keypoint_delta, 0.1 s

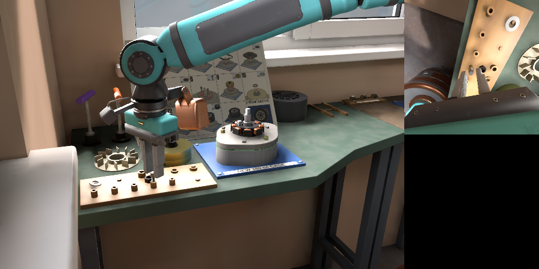R -102 344 689, 0 100 0, -74 0 68, 22. Base. Camera 396, 0 36 93, 100 1 0

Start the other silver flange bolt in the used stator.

R500499500484501515516501485 B500500500
